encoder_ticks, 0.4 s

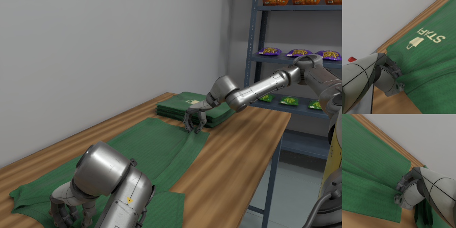R joints 64 87 -74 129 48 -57 74, 603 -341 14, 4 0 -100, 100 0 4, 13, tips 17 41 130, 24 68 133, 7 73 133, -11 72 131. L joints 46 68 -45 132 45 -82 70, 599 266 16, 4 0 -100, -100 0 -4, 17, tips 17 -37 132, 24 -69 134, 7 -72 134, -11 -71 132. Torso joints 524. Base. Camera 164 565 475, 49 -80 -36, -85 -52 0
2778,3040,1202,3520,2592,1401,2887,13,17,41,130,24,68,133,7,73,133,-11,72,131,2572,2823,1531,3550,2555,1113,2843,17,17,-37,132,24,-69,134,7,-72,134,-11,-71,132,524,0,0,2048

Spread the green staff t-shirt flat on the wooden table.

2778,3037,1202,3514,2594,1402,2884,0,17,47,130,24,61,133,7,67,134,-11,67,131,2572,2820,1529,3546,2551,1114,2842,0,17,-47,130,24,-63,133,6,-68,134,-11,-67,132,524,0,0,2048
